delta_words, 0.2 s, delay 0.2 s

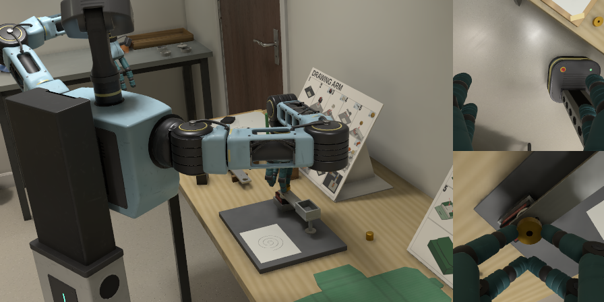R 85 742 1443, -8 100 3, -33 0 -94, 20, tips 18 -17 131, 19 19 131, -19 5 126, -19 -7 127. L -400 540 1832, 0 100 0, 77 0 -64, 112, tips 19 66 131, 19 -66 131, -19 -66 131, -19 66 131. Base. Camera 830, -3 40 91, 100 8 0

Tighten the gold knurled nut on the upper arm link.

R right 3 away 4 cw 17 close 15t500511496i500482493m500496498r500504498 L right 0 tipaway 0 B500500500
